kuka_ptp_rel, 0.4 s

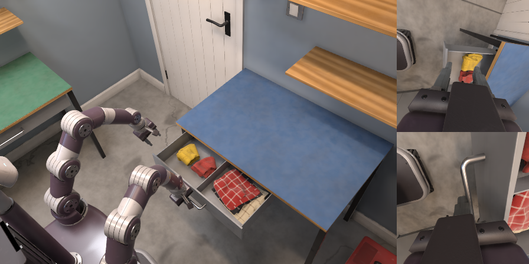R joints -22 36 30 89 -13 16 -56, 467 -40 671, 17 0 -99, 99 -1 17, 0. L joints 8 29 5 98 5 30 78, 543 245 845, 31 0 -95, 95 0 31, 52. Torso joints 540. Base. Camera 67 -708 2066, 40 51 -76, 71 -70 -9

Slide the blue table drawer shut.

R: PTP_REL {A1 0.78, A2 2.37, A3 -0.02, A4 -4.58, A5 -5.04, A6 -0.80, A7 3.73}
